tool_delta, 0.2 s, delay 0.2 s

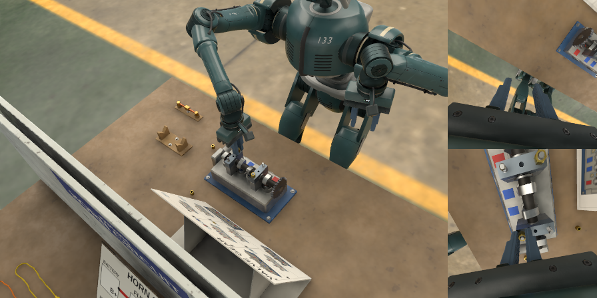R -96 1004 847, 1 100 0, -68 0 -74, 12. L 259 828 747, -2 100 0, -91 -2 41, 40. Base. Camera 1141, -11 76 64, 99 14 0

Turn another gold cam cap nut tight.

R500500500500500501511 L500500500 B500500500
